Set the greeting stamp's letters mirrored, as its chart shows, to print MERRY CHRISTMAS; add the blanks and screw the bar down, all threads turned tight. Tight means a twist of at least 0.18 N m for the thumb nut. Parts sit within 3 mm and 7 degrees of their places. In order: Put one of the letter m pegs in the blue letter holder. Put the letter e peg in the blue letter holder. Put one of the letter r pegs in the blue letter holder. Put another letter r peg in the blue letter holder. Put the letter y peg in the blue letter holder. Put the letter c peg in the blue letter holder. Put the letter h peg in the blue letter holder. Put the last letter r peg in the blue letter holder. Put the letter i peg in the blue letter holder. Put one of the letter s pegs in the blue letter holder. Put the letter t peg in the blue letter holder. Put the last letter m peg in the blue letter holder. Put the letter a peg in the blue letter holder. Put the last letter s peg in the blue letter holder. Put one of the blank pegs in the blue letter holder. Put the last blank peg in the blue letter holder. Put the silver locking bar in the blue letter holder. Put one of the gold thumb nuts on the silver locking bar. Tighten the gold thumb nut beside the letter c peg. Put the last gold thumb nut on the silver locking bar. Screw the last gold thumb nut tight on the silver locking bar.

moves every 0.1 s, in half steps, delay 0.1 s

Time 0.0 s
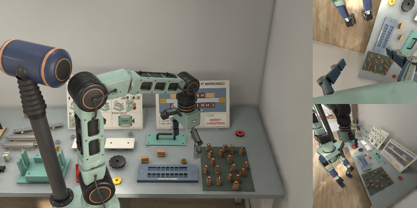C535 R518724497501600500451501587138e445631454

hold
B503498500
B511492500
B523484500
B533477499
B540472499
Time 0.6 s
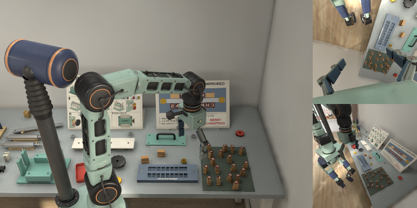C535 R526724496501600500451501587138e450631453

B544469499
B545468499
B542470499
B537474500
B530479500
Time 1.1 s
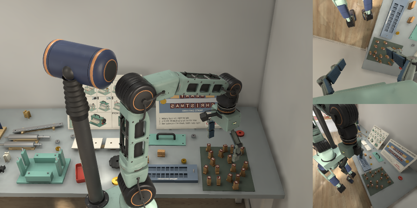C535 R554724493501600500451500587138e478631450

B519486499
B508494499
hold
hold
hold
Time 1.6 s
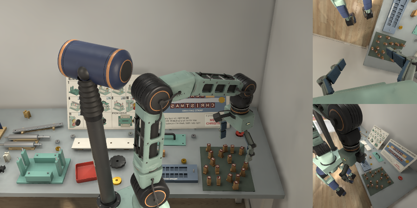C535 R563724492501600500452500588138e490631448

hold
hold
hold
R505512509500498500460
R512526518500496500460
R522548535500490500460
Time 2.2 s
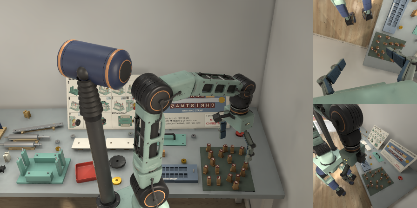C535 R563725492501600500451500587137e490631449

R530566548500482500460
R535582559500474500460
R539588563500470500460
R538588565502464498460
R540590565502460498460
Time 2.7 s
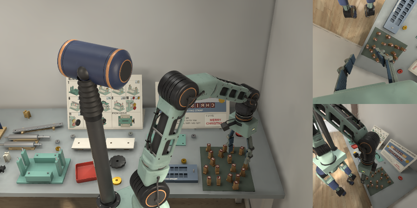C535 R572746507500600499433500575068e508636458

R540592565502462498465
R540590565502464498500
R539588563502466498500
R535584557502470498500
R529576544502478498500
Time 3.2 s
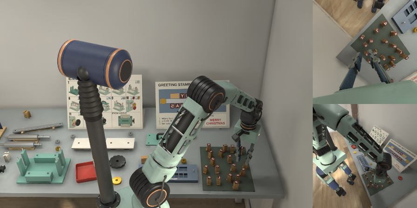C535 R583770525499600500412500548026e530649472

R520560531502486498500
R512542518502492498500
R505528509500496498500
R502514502
hold
